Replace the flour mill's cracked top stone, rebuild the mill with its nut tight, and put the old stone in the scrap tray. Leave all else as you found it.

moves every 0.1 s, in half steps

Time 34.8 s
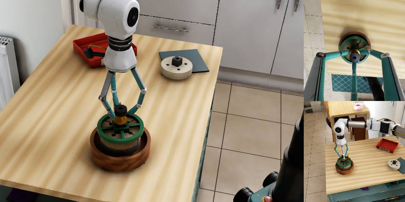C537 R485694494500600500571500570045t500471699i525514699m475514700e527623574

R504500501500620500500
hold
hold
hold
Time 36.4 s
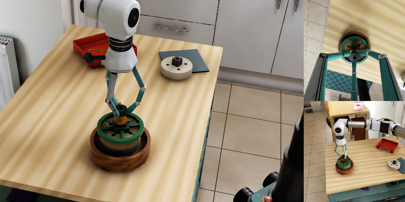C537 R485694494500600500532500595029t500480698i518511699m481510699e527622574

R506494499500334500500
R506494499500334500500
R506494499500334500500
R506494499500334500500
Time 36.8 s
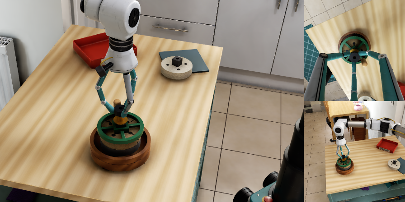C537 R485694494500600501447499585029t500480698i518511699m481510699e526621574

R504494501500332500500
R504494501500332500500
R504492501500332500500m527489489
R504492501500334500500
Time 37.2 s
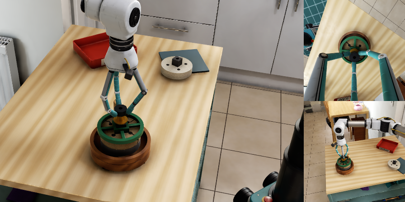C537 R485694494499600500401499513029t500479698i519510699m481510699e526620575

R504492501500334500500
R504492501500342500500
R504500501501382498500i474487489m524487490
R506502499501430498500
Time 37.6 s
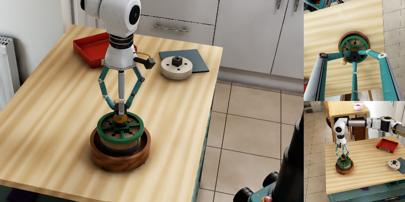C537 R485693494500600500420500441029t500480698i520509699m483511699e526619575

hold
R506500499
hold
Rt500516495i473488489m523485490
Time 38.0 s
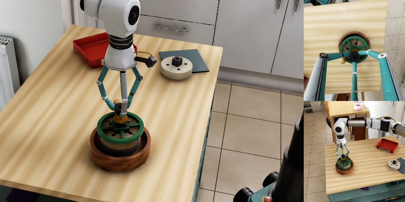C537 R485693494500600500425500434029t500480698i520510699m483511699e526619575

R504494501
R504468501500502500500
R509438504500508500500
R523424519499524502500
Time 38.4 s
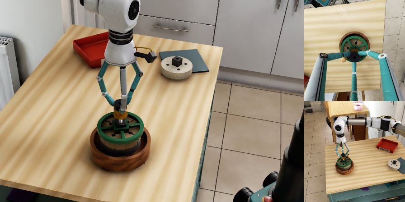C537 R486688495500600500423500436029t500480698i519511699m481510699e526617575

R544432539502542501500m525487490
R569480569500560500500
R588532590500572500500
R598584603500582500500
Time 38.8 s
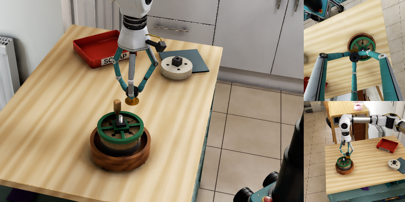C537 R495686505499600500408499462029t500480698i519511699m482510699e526615586

R600614604501586498500
R596632599500588497500
R591642590500584497500
R582646578500576497500
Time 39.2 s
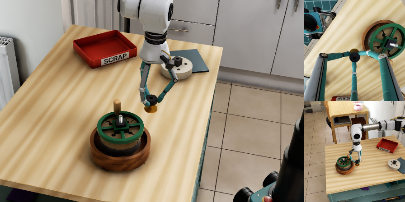C537 R509706520499600500400499506029t500480698i519511699m482510699e530624604

R568642566501566498500
R549618545500546500500
R529588525
R515552511500512500500
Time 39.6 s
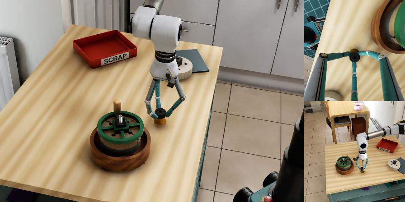C537 R516723527499600500405499530029t500480698i519511699m482510699e533631612

hold
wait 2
Rt500515496i475486490m526488490
hold
R504504498t500512497i481489493m520490493
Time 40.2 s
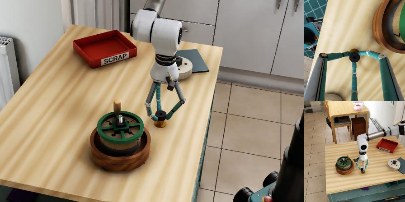C537 R516725527499600500405499532029t500480698i518510699m482510699e534632612

R504502498t500504499i493496498m507497498
Rt500500499i500501500m499500500
R504500498t500499500i501501500m499501500
R504494498t500498500i501501500m499501500
R504468498500502500500t500498500i502501500m499501500
R502434497500508500500t500494500i505503500m495503500
R495392489500524500500t500488501i510506500m490506500
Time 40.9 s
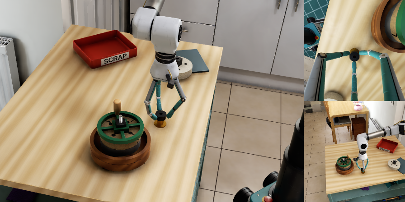C537 R516722527500600500406500533038t500475698i522513699m478512699e534631612

R486362478500542500500t500483501i514508500m486508500
R467350457500560500500t500482501i515509500m485509500
R448356435500574500500t500482500i515509500m485509500
R427380410500582500500t500483500i515509500m485509500
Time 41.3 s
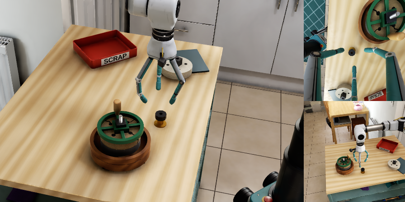C537 R511700522499600500417500556082t500452699i540523699m459523699e531625609

R409408393500588500500t500483500i515509500m485509500
R397442379500588500500t500483500i515509500m485509500
R393472374500584500500t500483500i515508500m485509500
R407498389502576501500t500484500i515508500m485508500
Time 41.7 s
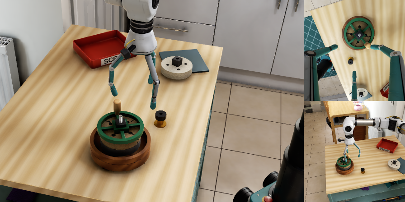C537 R496689505500600500451500587128t500428699i560535700m439535700e527621589

R425514412500564503500t500487500i513507500m488507500
R454516445500544503500
Rm497502500
hold
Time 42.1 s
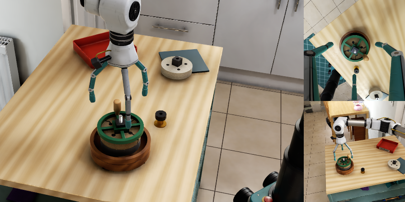C537 R486690494501600501478499598156t500416699i573542700m427542700e526621574

hold
hold
hold
R504522498
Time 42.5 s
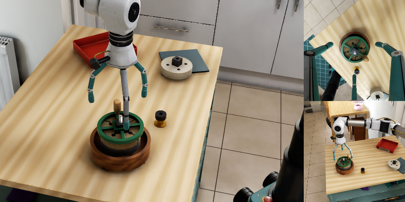C537 R485691494500600500479500598156t500415699i573542700m427542700e526621574

R503546500
R503574500
R503588500
R504586498
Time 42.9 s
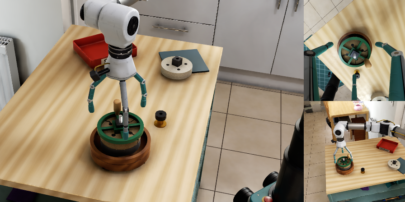C537 R485701494500600501479500598156t500415699i573542700m427542700e527625573

R504570498
R504546498499500502500
hold
hold
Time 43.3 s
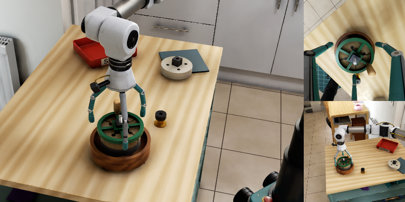C537 R485709494500600500479500598156t500415699i573542700m427542700e528629573

hold
hold
R504500501
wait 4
R504500501
hold
hold
Rt500507500i495498500m505497500
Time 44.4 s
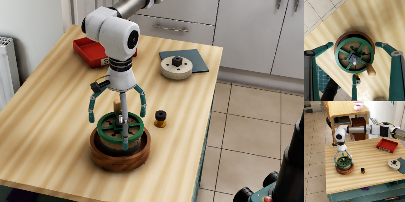C537 R485709494500600500479500598155t500416699i573542700m427542700e528629573

Rt500512500i491495500m509495500
Rt500513500i490494500m510494500
Rt500513500i490494500m510494500
Rt500506500i490494500m510494500
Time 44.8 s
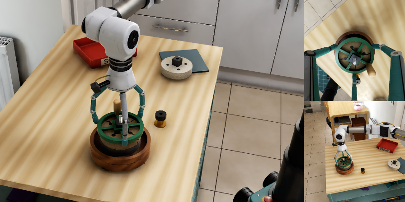C537 R485709494500600500479500598128t500431699i561535700m438536699e528629573

Rt500502500i499500500m501499500
Rt500517501i482490501m520488501
Rt500534499i462478498m541477498
Rt500545495i447469492m556468492
Rt500544496m555467492
R504482501t500542496m555465492
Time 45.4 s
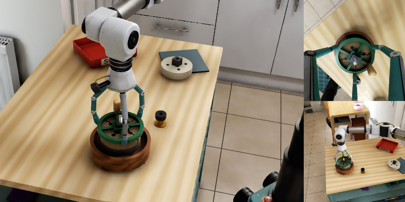C537 R485709494500600500479500598123t500435699i559535700m439537699e528629573

R504454501
R503418502i447469492
R504384505
R501364523
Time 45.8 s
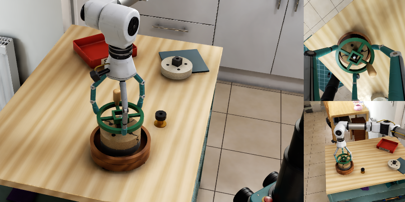C537 R485700494500600500479500598123t500435699i558535700m439537699e527625574

R495362551m554465492
R489390591
R481438629
R476496650
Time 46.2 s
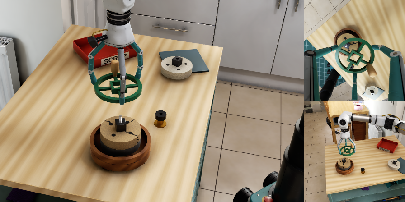C537 R482682508499600500479500598123t500435699i558535700m439537699e526618584

R474548656
R477588646
R480616631
R484636612
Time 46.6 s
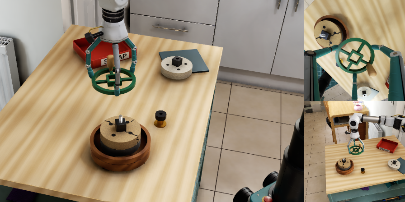C537 R478695530500600500479500598123t500435699i558535700m439537699e529621603

R486652591
R491660567
R496660546
R500638527m554464492
